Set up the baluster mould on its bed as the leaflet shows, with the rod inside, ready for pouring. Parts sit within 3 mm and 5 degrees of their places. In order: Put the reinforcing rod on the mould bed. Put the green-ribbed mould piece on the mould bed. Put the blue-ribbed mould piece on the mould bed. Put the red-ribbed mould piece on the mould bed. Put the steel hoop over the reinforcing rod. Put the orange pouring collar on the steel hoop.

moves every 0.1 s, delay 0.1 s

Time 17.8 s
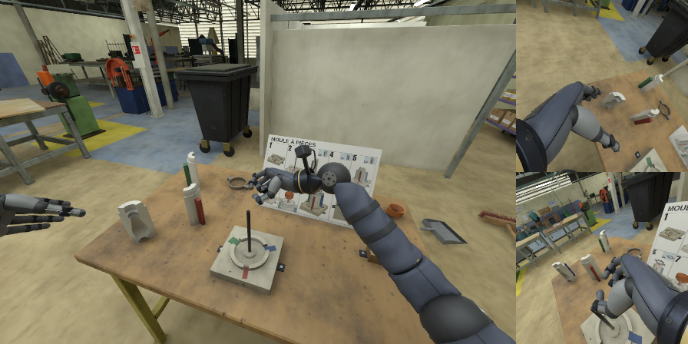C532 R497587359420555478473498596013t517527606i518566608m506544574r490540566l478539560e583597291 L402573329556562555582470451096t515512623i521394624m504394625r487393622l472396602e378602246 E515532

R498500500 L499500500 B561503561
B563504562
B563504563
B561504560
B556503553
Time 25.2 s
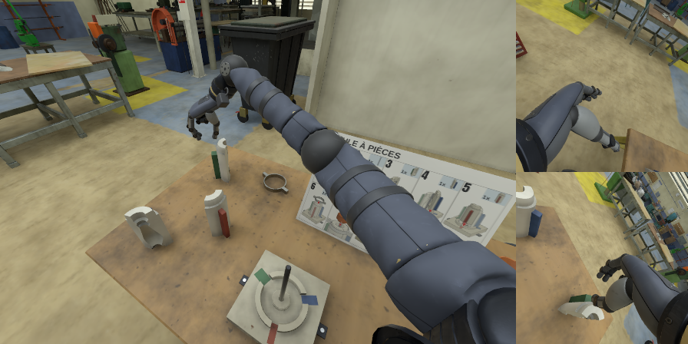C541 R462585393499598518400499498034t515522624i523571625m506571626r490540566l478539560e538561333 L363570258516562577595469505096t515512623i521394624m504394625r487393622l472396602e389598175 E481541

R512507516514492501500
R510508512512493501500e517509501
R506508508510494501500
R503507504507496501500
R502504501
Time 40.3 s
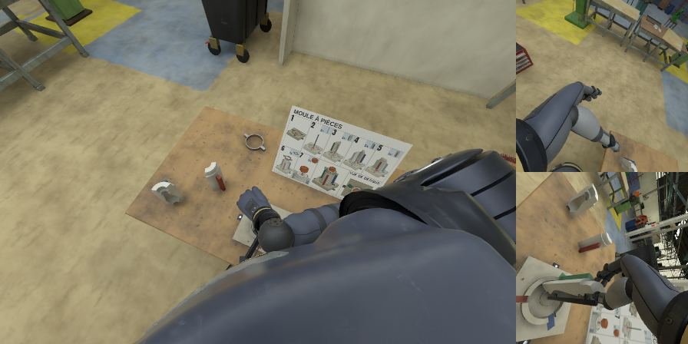C562 R501651300525590535423497564013t516529624i525557626m507556625r490543556l478542551e585618290 L360563245506562578594470516096t515512623i521394624m504394625r487393622l472396602e397591166 E474562

R499502500500500501500
R499503500
R500504500e500498503
R501504499
R501502499
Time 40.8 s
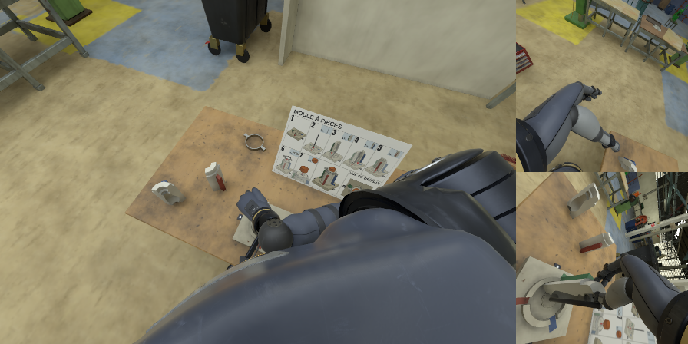C562 R501654300524591535423496564013t516529624i525557626m507556625r490543556l478542551e585618291 L360563245506562578594469516096t515512623i521394624m504394625r487393622l472396602e397591166 E474562

hold
R500500500
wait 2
R500501501t500512497i498495498m499493497
R499501501t500501500i500501500m500499500
Rt500499500i500502500m500502500
Rt500498500i501503500m500503500
Rt500497500i500504500m500504500
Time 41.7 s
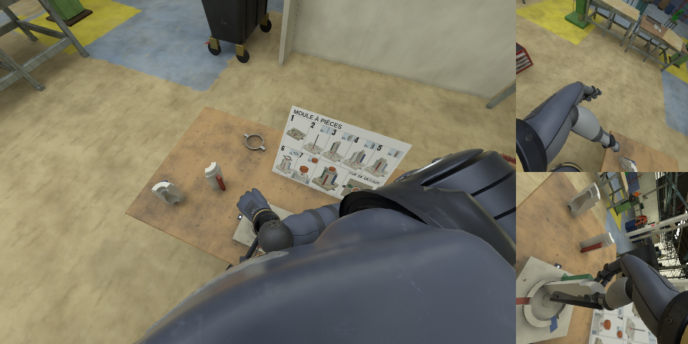C562 R501654300524591535423496564017t515526625i525558626m507557625r490543556l478542551e585618291 L360563245506562578594470516096t515512623i521394624m504394625r487393622l472396602e397591167 E474562

Rt500496499i500509500m500509500r500499502l500499501
Rt500498499i499507500r500497503l500499503
Rm499506500r500498506l500499503
Rt499501500m499502500r500499504l501498506
Rr500500503
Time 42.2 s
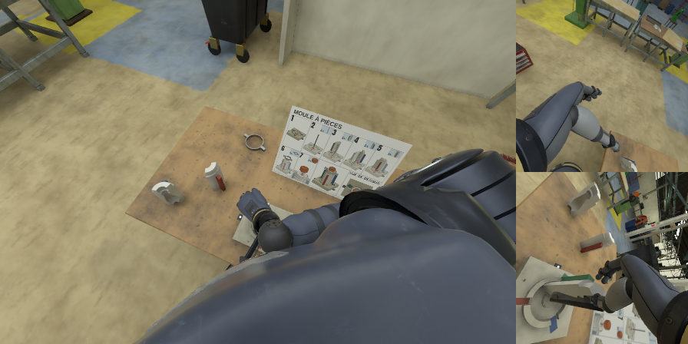C562 R501654300524591535423496564029t516522624i524567626m507566625r490540560l478541554e585618291 L360563245506562578594469516096t515512623i521394624m504394625r487393622l472396602e397591166 E474562

Rr500500502l500500503
Rt499501500r500500502l500500502 Lr500502500
Rt499501500r500500502l500500502 Li501500500m501500500r500520501l501508504
Rr500500502 Li502500500m502500500r501552487l503537506
Rt499502500r500500502 Lr502563458l507561486
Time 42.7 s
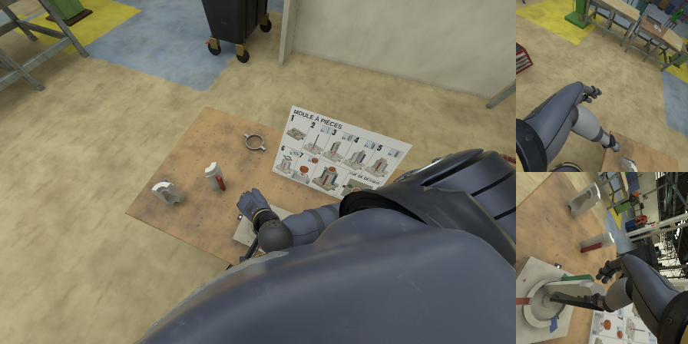C562 R501654300524591535423496564028t515523624i524567626m506566625r490540564l478539559e585618291 L360563245506562578594469516096t515512623i522395624m505394625r488417622l473408608e397591166 E474562

Rr500500502 Li502500500r502543447l506555457
Lr502515460l504527453
Lr501502486l501504471
Lr500500498l500499491
R500499501 L500501501t500496501i500507501m500504500r500500497l501500497
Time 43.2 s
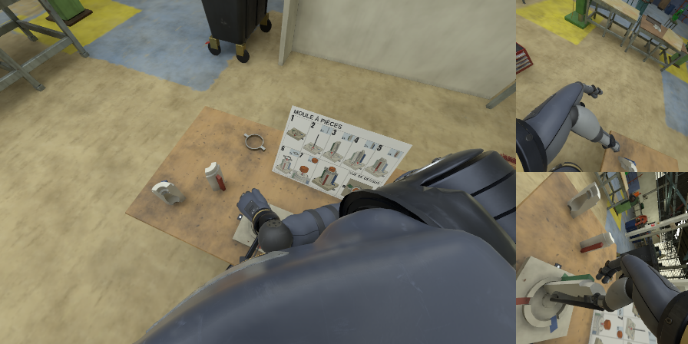C562 R501654300524591535423496564028t515524625i524567626m506566625r490540566l478539560e585618291 L360563245506562578594469516096t515512623i524395624m506394625r490461570l479461561e397591166 E474562

R500492501 L500509507499503500500t500488501i500515501m500512500
R500485501 L501519514498506501500t500489501i500514501m500512500l500500499
R496482505t498501499 L502528522497508502500t500487500i500511500m500512500
R492483511 L504533529497511502500t500488500i500511500m500512500
R486484518t500502500 L508537533496513502500t500487500i500511500m500512500
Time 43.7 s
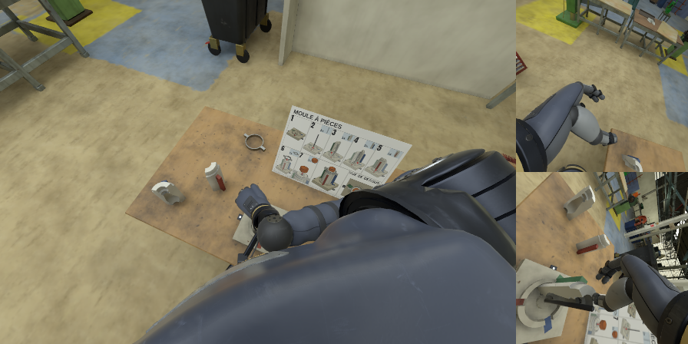C562 R499647302524591535423496564027t514525624i524567626m506566625r490540566l478539560e582618293 L361574254515565575596472506069t515496624i524414626m506410625r490460567l479461560e399594166 E474562

R482482524t501502501 L512538535496515503500t500487500i500511500m500512500
R485475525498501502500e481499519 L515536536496516504500t500489500i500511500m501512500
R490468524495503505500 L518535536496516504500t500490500i500505500m501511500
R493466527492505509500 L521533536496516504500t500498500i500505500m500505500e487489505
R493468531490506511500 L523532536496517505500t500498500m500503500
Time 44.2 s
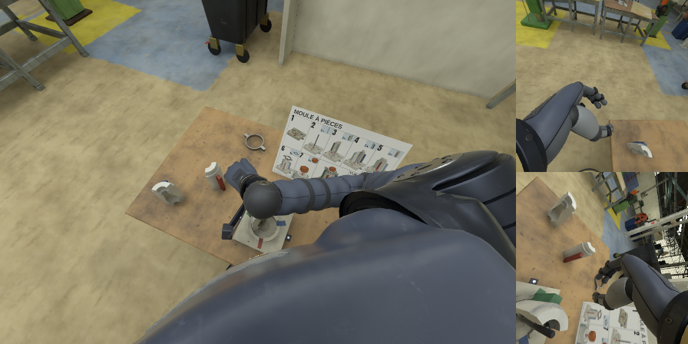C562 R492632316518594527427495568025t515527625i524567626m506566625r490540566l478539560e574617301 L371595273531572562595478479038t515480624i524427626m507427625r490460567l479461560e396592167 E474562

R489471536489507512500 L525531536496518505500m500502500
R482474539490507512500 L526530536497517505500t501489498i499506498m500506498r500500498l500499498
R477477541491506512500 L526529536497517506500t500497500i500501500m500502500r500500499l500499500
R475478541492506511500 L526528535497518506500i500499500m500499500l500500501
R475479541492506512500 L527527533498518506500l500500501
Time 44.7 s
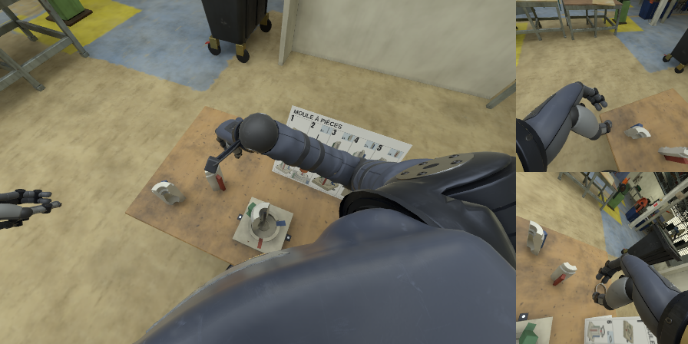C562 R481618336499600507437494577025t515527625i524567626m506566625r490540566l478539560e565615310 L386612292541580545585485450030t516476624i524430625m506430625r490460566l479460559e385585178 E474562

R479481541492506513500 L528527532499517506500
R492484539492506513500e495494509 L529527532499517506500
R507488534492507514500e509496503 L529527533499517507500
R528494524493507513500 L529528532500517507500
R545501513494506511500 L529529530500518506500
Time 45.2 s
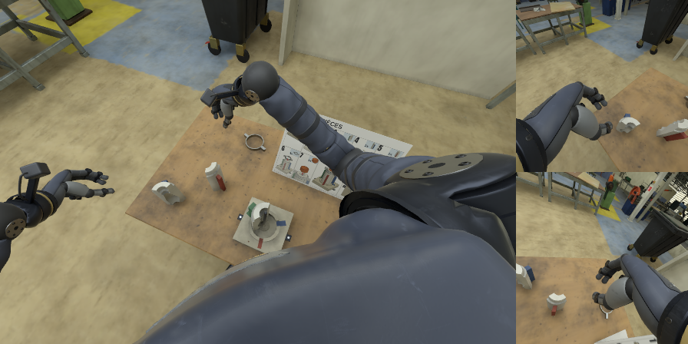C562 R480611354475597493448493585025t515527625i524567626m506566625r490540566l478539560e566613312 L401627309543586529565492425033t515477624i524429625m507429625r490460566l478461559e386598197 E474562

R552504503496504509500 L528530528500518506500
R552505497497503508500 L525531526501517506500
R546505495497503506500 L520532521502515506500
R539505496498502504500 L515530516501512505500
R529503499498501503500 L509525511501509503500
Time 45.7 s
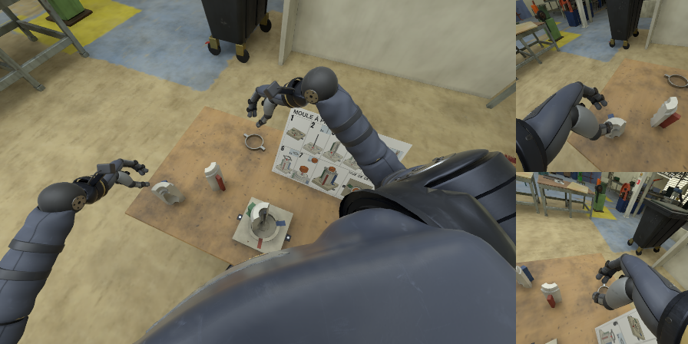C562 R505613354461592490455491589025t515527625i524567626m506566625r490540566l478539560e591612296 L413645322540590516540499408033t515477624i524429625m507429625r490460566l478461559e390606211 E474562

R520500501498501503500 L504519506501506502500
R510500502 L501511502
hold
R500500500 L500501499500500500500
hold
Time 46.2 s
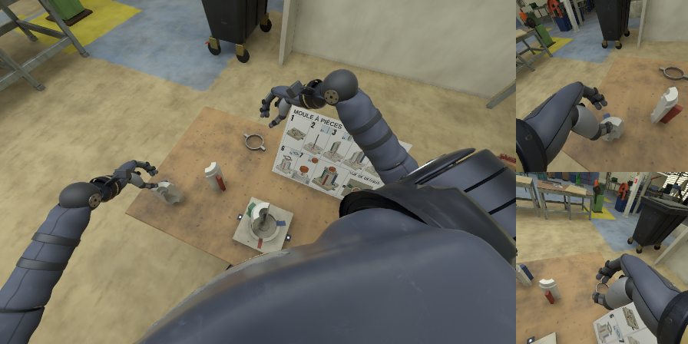C562 R510613355459590488456492589025t515527625i524567626m506566625r490540566l478539560e595611293 L415650323540591515535500406033t515477624i524429625m507429625r490460566l478461559e392607213 E474562

hold
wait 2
L500507500
L500515499
L501519499
L500518500
